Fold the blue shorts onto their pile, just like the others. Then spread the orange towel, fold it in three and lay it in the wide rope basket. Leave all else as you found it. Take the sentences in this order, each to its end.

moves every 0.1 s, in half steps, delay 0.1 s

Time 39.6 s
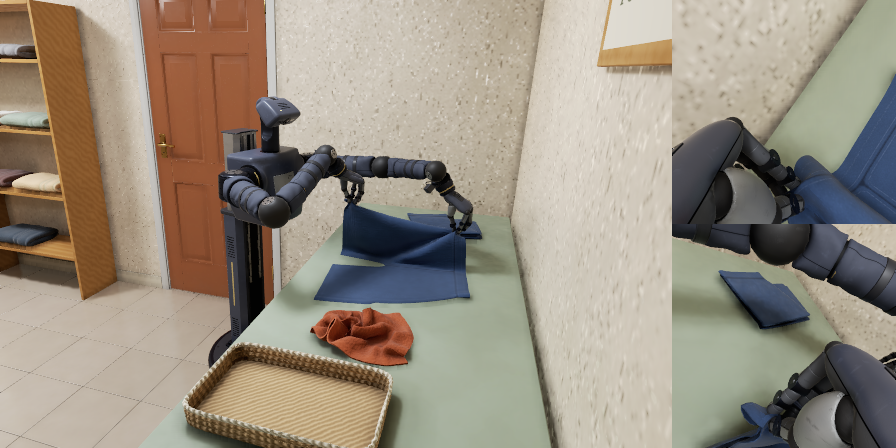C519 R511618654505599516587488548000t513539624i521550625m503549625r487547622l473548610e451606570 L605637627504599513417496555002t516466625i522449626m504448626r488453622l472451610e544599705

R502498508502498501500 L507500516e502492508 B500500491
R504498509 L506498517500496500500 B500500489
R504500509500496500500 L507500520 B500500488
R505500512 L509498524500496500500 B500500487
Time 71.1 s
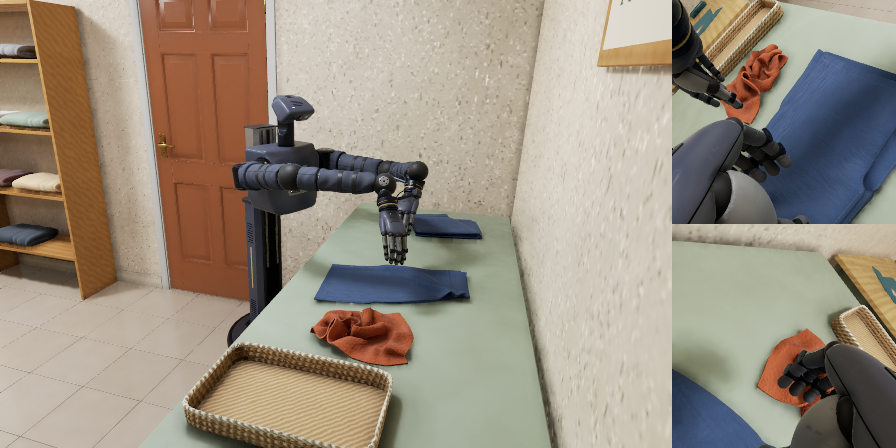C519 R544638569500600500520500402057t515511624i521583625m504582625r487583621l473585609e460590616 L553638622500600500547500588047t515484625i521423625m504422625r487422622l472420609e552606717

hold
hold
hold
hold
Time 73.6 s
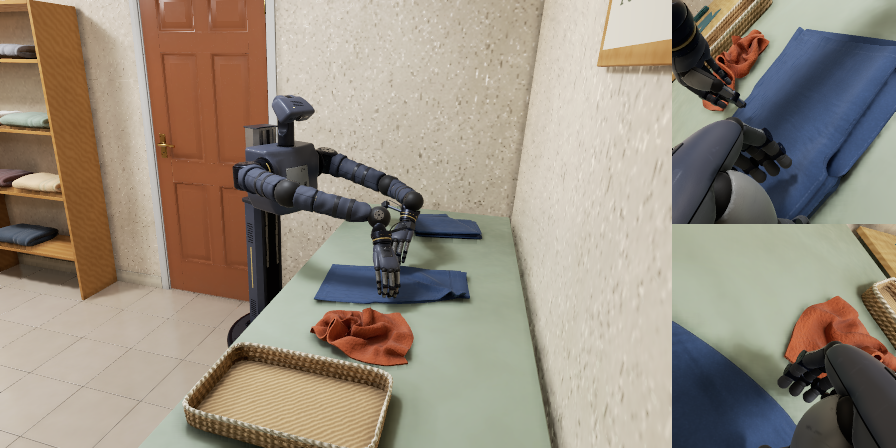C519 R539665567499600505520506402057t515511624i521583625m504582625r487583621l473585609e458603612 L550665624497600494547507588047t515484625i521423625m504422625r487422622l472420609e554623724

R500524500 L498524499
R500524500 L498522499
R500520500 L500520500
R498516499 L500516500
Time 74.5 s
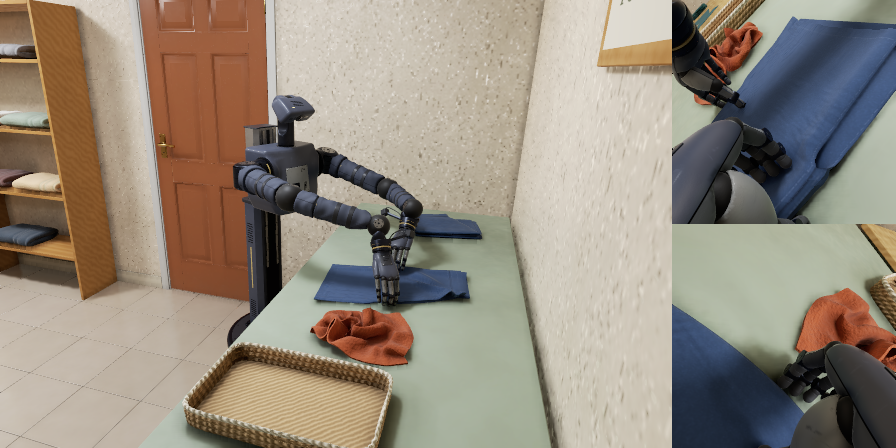C519 R539672567499600505520505402056t515511624i521582625m504582625r487583621l473585609e458607613 L550672624497600494547507588047t515484625i521423625m504422625r487422622l472420609e553627724

R500504500 L500504500
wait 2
R501504503t500505500i500495500m500495500r500495500l500495500 L499504497t501495500i500505500m500505500r500505500l500504500
R499504506 L498504496
R499504506t500505500r500495500 L497504494i500505500m500505500r500506500l500504500
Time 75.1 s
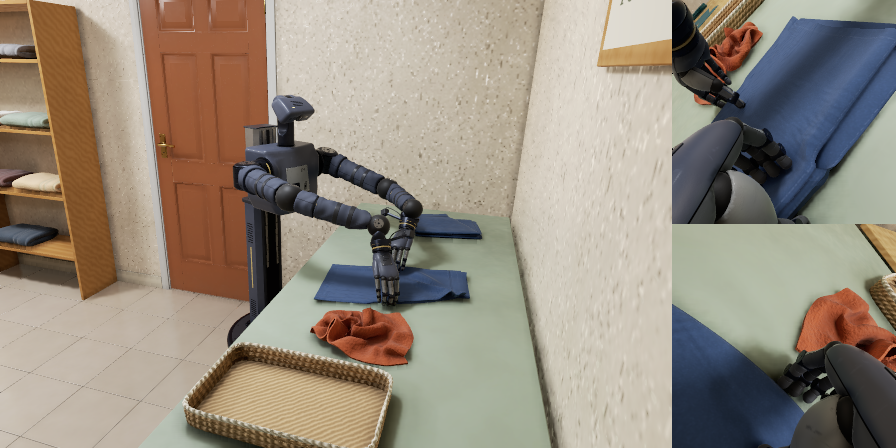C519 R539672567500600505520505402053t515512624i521581625m504580625r487581621l473582609e458607613 L550672623497600494547507588044t515483625i521425625m504424625r487424622l472422609e553627724

R499504506t500505500i500495500m500495500r500495500l500496500 L497504494t500495500i500505500m500505500r500506500l500504500
R499504506i500495500m500495500r500495500l500496500 L497504494t500495500i500505500m500505500r500506500l500504500
R499504506t500504500i500495500r500495500l500496500 L499504495t500495500i500505500m500505500r500506500l500504500
R499504506t500504500i500495500m500495500r500495500l500496500 L499504495t500494500i500505500m500505500r500506500l500505500
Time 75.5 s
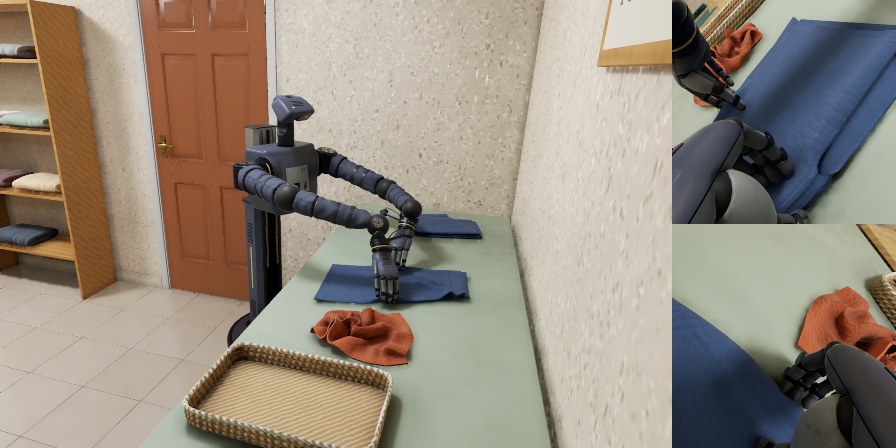C519 R539672569500600505520505402043t515517624i521576625m504574625r487574621l473577609e458606612 L549672622497600494547507588034t515479625i521431625m504430625r487432622l472427609e552627723

R499504506t500504500i500495500m500495500r500495500l500496500 L497504494t500494500i500505500m500505500r500506500l500505500
R499504506t500504500i500495500r500495500l500495500 L497504494t500494500i500505500m500505500r500506500l500505500
R499504506t500504500i500495500m499495500r500495500l500495500 L497504494t500493499i500505500m500505500r500506500l500506500
R499504506t500504500i500494500m499495500r500495500l500495500 L499504495t500493499i500505500m500505500r500506500l500506500
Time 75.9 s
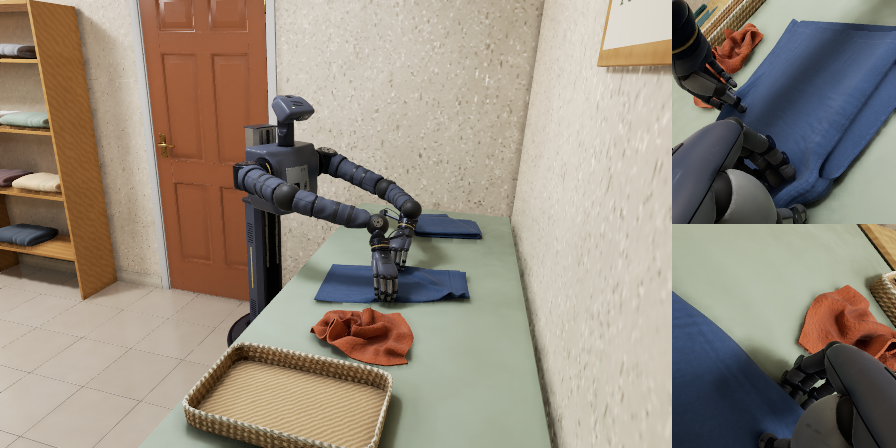C519 R539672570499600505520505402034t516522624i521571626m504570625r487568621l472572609e457606612 L549672621497600494547507588023t515474625i521436625m504435625r487439622l472433609e551627721

R499504506t499504500i500494500m500495500r500495500l500495500 L499504495t500494499i500505500m500505500r500506500l500506500
R500504504t499504500i500494500m500495500r500495500l500495500 L498504496t500495500i500506500m500505500r500506500l500506500
R500504504t499503500i500494500m500495500r500495500l500495500 L498504496t500495500i500506500m500505500r500506499l500506500
R499504506t500504500i500494500m500495500r500495500l500495500 L499504495t500495500i500507500m500506500r500506499l501506500
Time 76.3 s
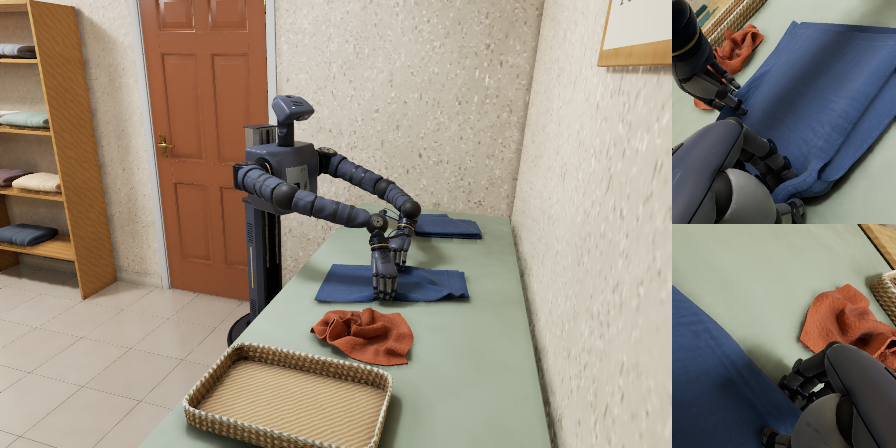C519 R539672571499600506520506402023t515526624i521565626m504564625r487562622l472566609e456606611 L548672620497600494547507588013t515469625i521441626m504440626r487446622l472441610e550626720

R499504506i500493500m500494500r500495500l500494500 L497506494t500493499i500508499m501506499r500506499l501506500
R499504506t500503501i500493500m500494500r500495500l500494500 Lt500497499i500508498m501506499l500506500
R499504506t500503500i500493499m500494499r500495500l500494500 L498506496i500508498m500506499l500506500
Rt500504500i500492499m500494499r500495500l500494500 L499506497i500503499m500506500
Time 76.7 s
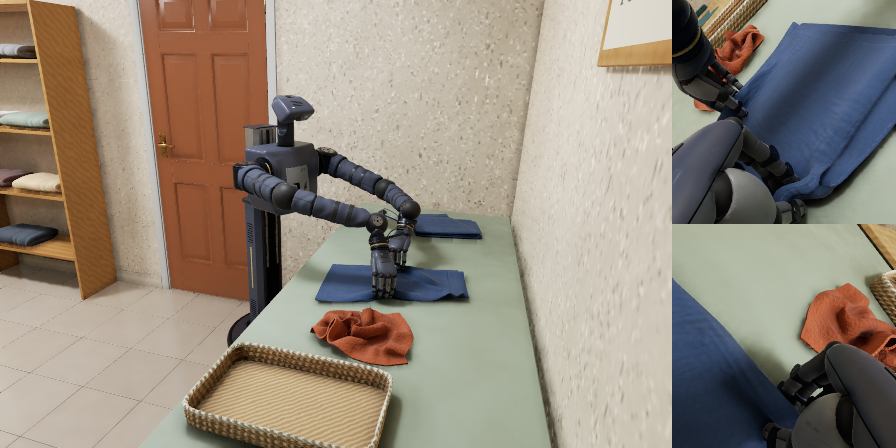C519 R538671572499600505520505402012t515531624i521558626m504557626r487556622l472559609e456605611 L547671619497600494547507588009t515470625i521447626m504445626r487452621l472448610e550626719

Rt500505500i500492499m500494500r500495500l500494500 Lm500506500
Rr500494500l501494500 Li500502500m500502500
Rt499506500i500492498m500494499r500494500l501495500 Lt501482495i499508497m500504497
R501506503t500504499i500495498m500497498 Lt502471490i499515494m501507495
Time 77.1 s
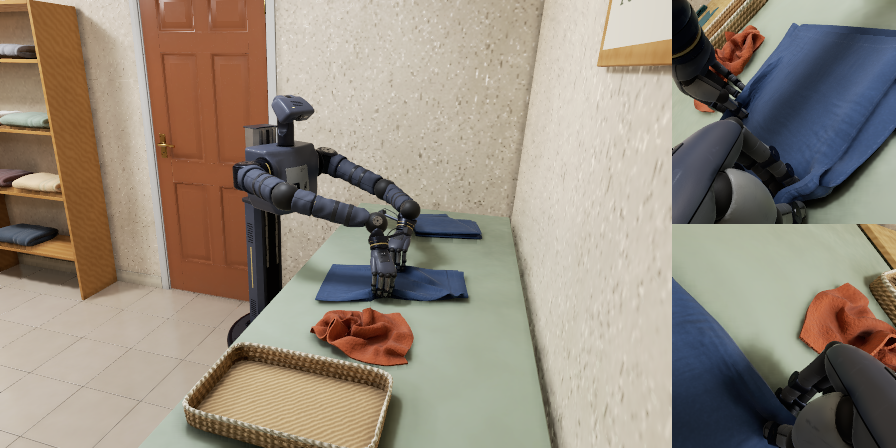C519 R538671573500600505520505402006t516532625i521553627m504553627r487550622l472551610e456605611 L547671618497600493547507588009t515471625i521448626m504448627r487453621l472451610e549626719

Rt501516495i499489496m501494497 Lt503463485i498519492m501509495
Rt502528489i498484493m501491495
Rt503536484i497481491m501489495
Lt503464484i497518491m501510495
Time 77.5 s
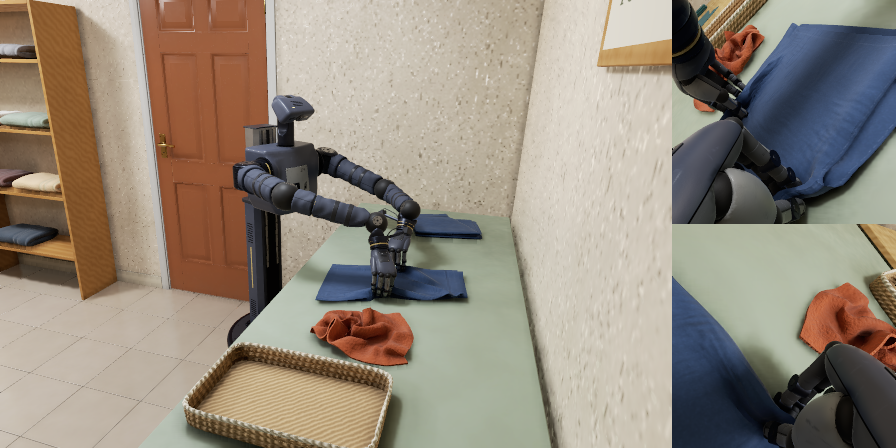C519 R538671573499600505519505402003t515532625i521550625m504551626r487548622l473549610e456605611 L547671618497600494547507588004t516469625i522451625m504449625r487453621l472451610e549626719

Lm501511495
hold
Rt503535485i496480491
R500502500 L502504501
R500490500m502489495e503482502 L502492501e502484501
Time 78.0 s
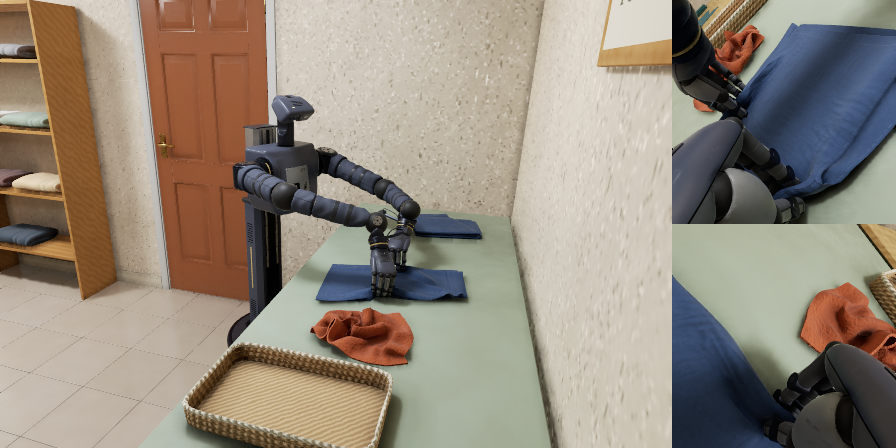C519 R538671573499600505520505402002t516534625i523551626m503551626r487547622l473549610e456605611 L547671618497600494547507588004t516468625i521450626m504449626r487453621l472451610e549626719

R502474501e505464503 L503474499e502466501
R502454501t503535484m502488494e503456502 L500456500e502456501
R499446502t504536484e500456500 L499446502e502456501
R498452499e500458500 L500452500e500458500
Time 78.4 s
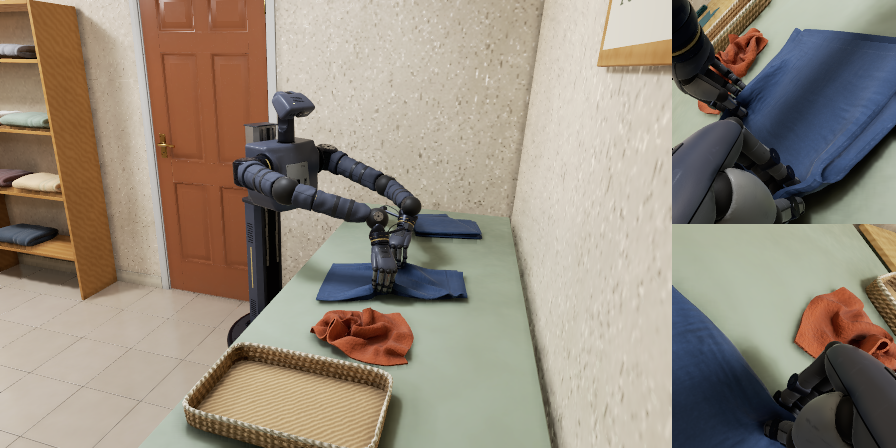C519 R538666573499600506520506402001t515534625i522551626m501550626r487547622l473549610e456599611 L548667618497600494547507588003t516468625i521450626m504450625r487453621l472451610e550620719

R500464500e502462501 L500462500e500462500
R500466500e502464501 L500466500e500464500
R500464500e502466501 L500464500e500464500
R500464500e500466500 L499464502e500464500
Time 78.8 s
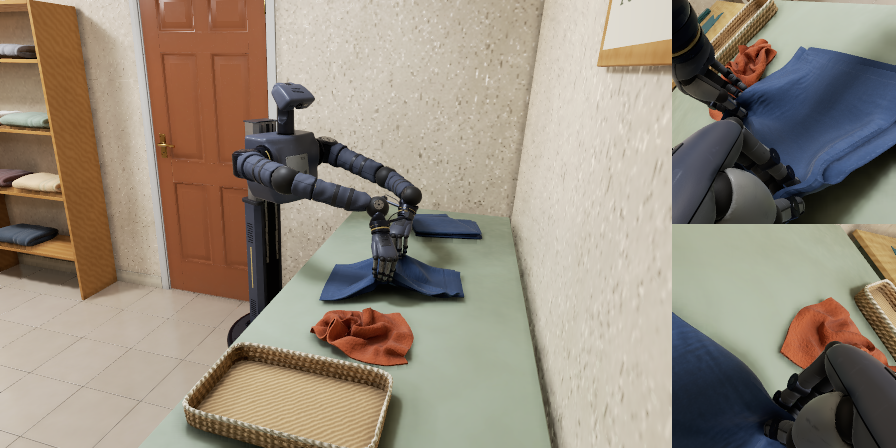C519 R538657573499600506520506402001t516534625i522551626m501550626r487547622l473549610e456590611 L547657618497600494547507588003t516468625i521450626m504450625r487452621l472451610e550612719

R499474502e503470502 L497474501e497468501
hold
hold
hold
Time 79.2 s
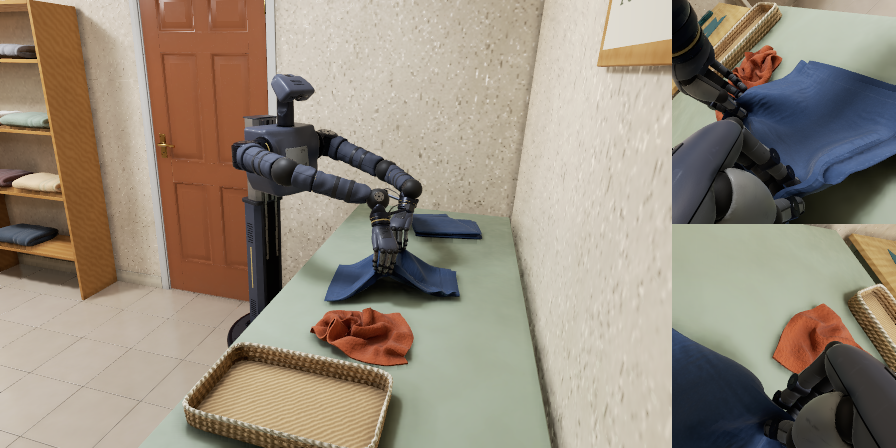C519 R538652573499600505520506402001t516534625i522551626m502550626r487547622l473549610e456584611 L547652618497600494547507588003t516468625i521450626m504450625r487452621l472451610e550606719

hold
hold
hold
hold
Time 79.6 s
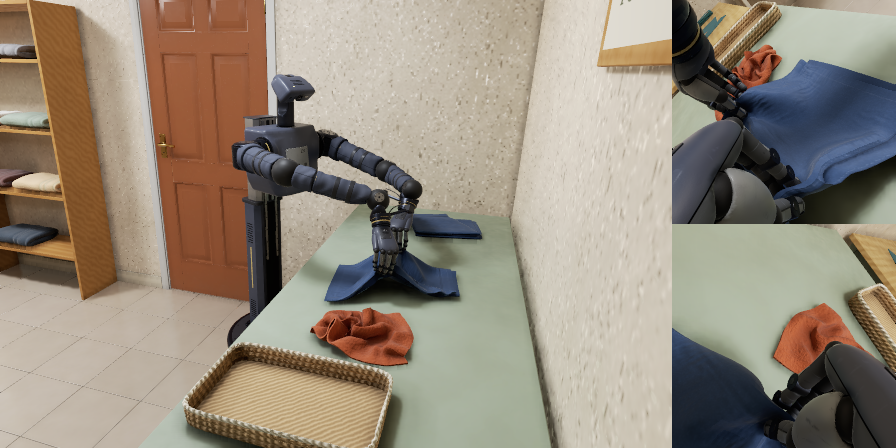C519 R538652573499600506520506402001t516534625i522551626m502550626r487547622l473549610e456585611 L547652618497600494547507588003t516468625i521450626m504450625r487452621l472451610e550606719

hold
R500486500497500501500 L502486501
R499470502 L501470503497500501500
R498458503498500499500 L498458503496500502500
R497454505497500498500 L499454506496500502500
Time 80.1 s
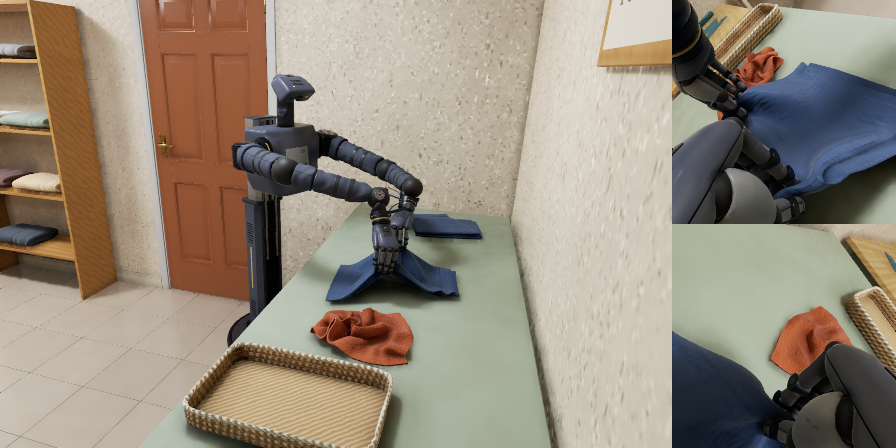C519 R538649573499600504519504402001t516534625i522551626m502550626r487547622l473549610e456583611 L548650618496600493547508588003t516468625i521450626m504450625r487452621l472451610e550605719

R498448503496502500500 L500448504496502502500
R500446504496502500500 L501444503496502502500
R500440504496500500500 L498440503494502503500
R498436503496500500500e490462501 L499436506
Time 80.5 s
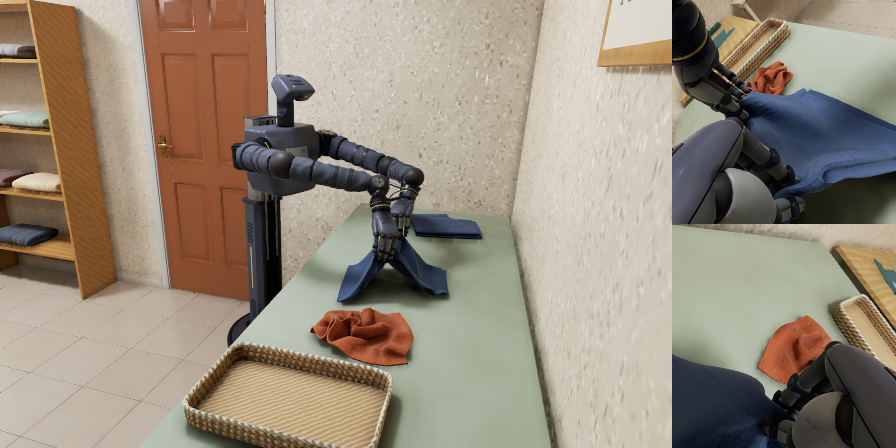C519 R538639574500600502519502402001t516534625i522551626m502549626r487547622l473549610e454578610 L547639619494599490547511587003t516467625i521449626m504450625r487452621l472451610e552602721

R498432503496500500500e494460503 L499432506495500504500
R499430506494500499500e494462503 L500430504494502503500
R500430504494500499500e495466504 L500432504494502503500
R500432504496500500500e497468505 L500432504494502503500
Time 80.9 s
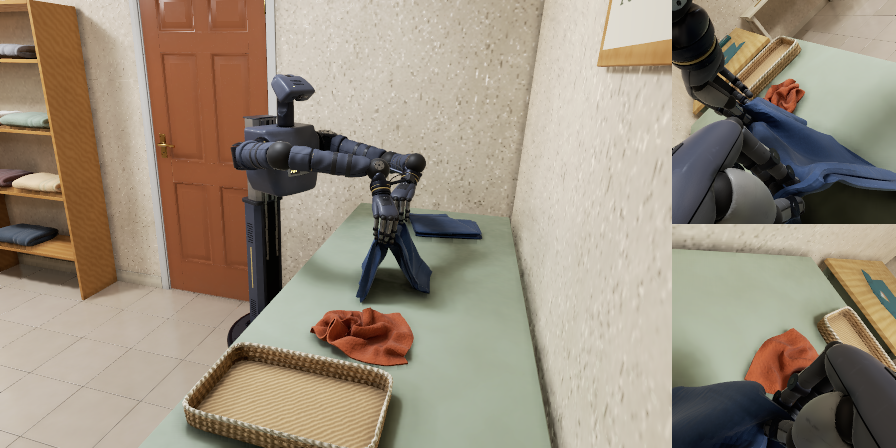C519 R538625574500600498519498402001t516534625i522551626m502549626r487547622l473549610e452570610 L547625620492599486548516586003t516467625i521449626m504450626r487452621l472451610e554597722

R500434504496502500500e498470508 L500434504495502504500
R500434504494502499500e499468509 L500434504496502502500
R497438505496500500500 L497438505496500502500
R497442505496500500500m503490495 L497440505495500501500e504472505
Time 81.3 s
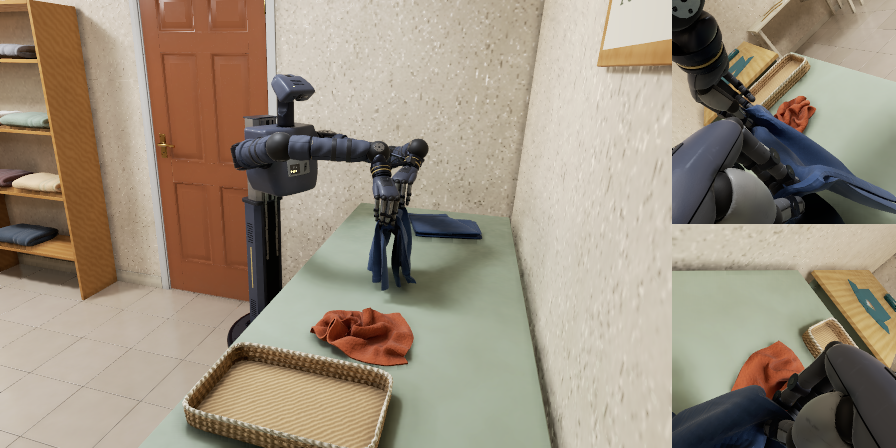C519 R538611575501600494518494402000t516534625i522551626m502549626r487547622l473549610e452564612 L547611620490598482549520585003t516467625i521449626m504449626r487453621l472451610e555591723

R498446503496500500500 L500446504495502501500e502474504
R499452502496500500500 L501452503496502502500e500476500
R499458502 L501460503498500503500
R501466503498500499500 L499466502496500502500
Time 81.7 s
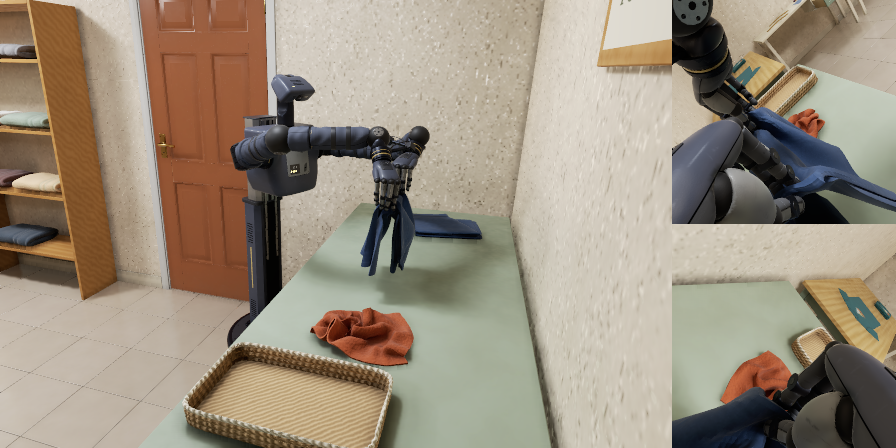C519 R538600575501600491518491402000t516534625i522551626m502549626r487547622l473549610e451559613 L547600621488597479549524584003t516467625i521449626m504449626r487453621l472451610e555585723

R499478502498500499500 L499480502
hold
hold
R500500500
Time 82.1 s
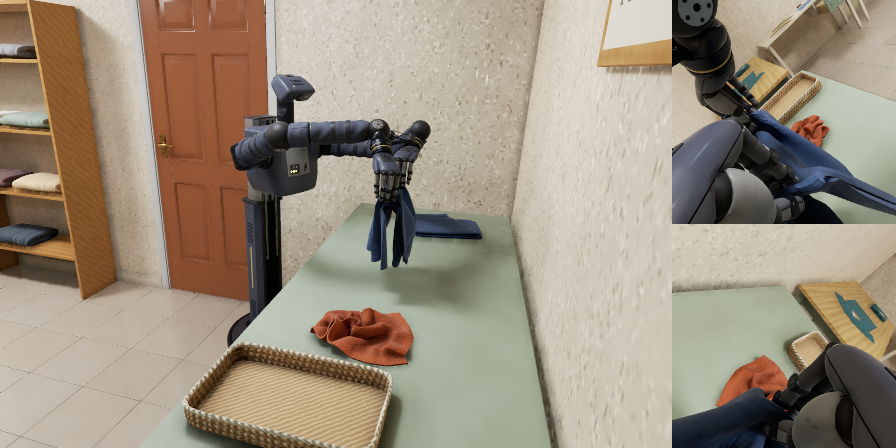C519 R538595576502599490518490402000t516534625i522551626m502549626r487547622l473549610e451557614 L547595621487597477549526583003t516467625i521449626m504449626r487453621l472451610e555584723

hold
hold
hold
L499498502
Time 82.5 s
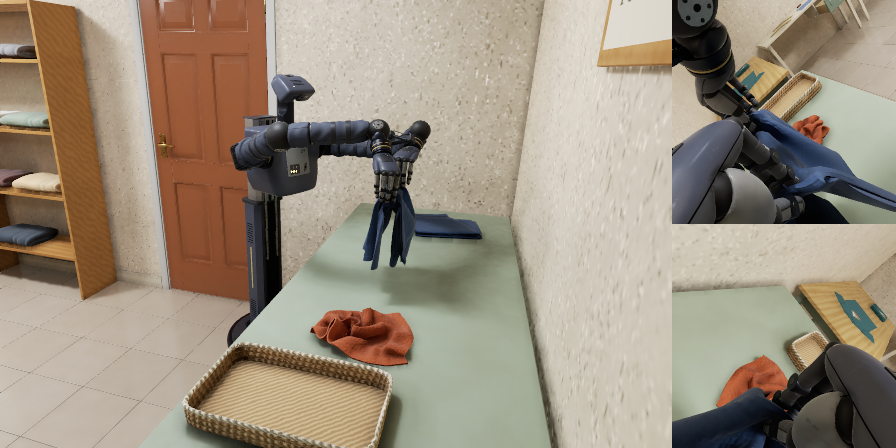C519 R538595576502599490518490402000t516534625i522551626m502549626r487547622l473549610e451557614 L547595621487597477549526583003t516467625i521449626m504449626r487453621l472451610e555584723

hold
hold
hold
hold
